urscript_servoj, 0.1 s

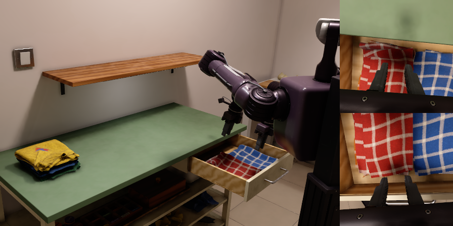R joints 95 14 -100 111 -72 -4 151, 368 44 823, 6 15 -99, 58 -81 -9, 30. L joints 112 22 -123 97 -72 6 16, 517 157 837, 13 20 -97, 59 -81 -9, 30. Torso joints 633. Base. Camera -992 791 1492, 92 -21 -33, -20 -98 4
servoj([1.6509, 0.2515, -1.7497, 1.9453, -1.2483, -0.0638, 2.6379]) # right
rq_move(186) # right
servoj([1.9512, 0.3882, -2.1531, 1.6868, -1.2583, 0.1107, 0.2819]) # left
rq_move(186) # left
set_torso([0.633])
set_base([0.000, 0.000, 0.0000])

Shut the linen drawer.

servoj([1.6702, 0.2235, -1.7339, 1.9546, -1.2797, -0.0604, 2.6790]) # right
rq_move(179) # right
servoj([1.9756, 0.4328, -2.1454, 1.7386, -1.2612, 0.0989, 0.2869]) # left
set_base([0.000, 0.000, 0.0001])
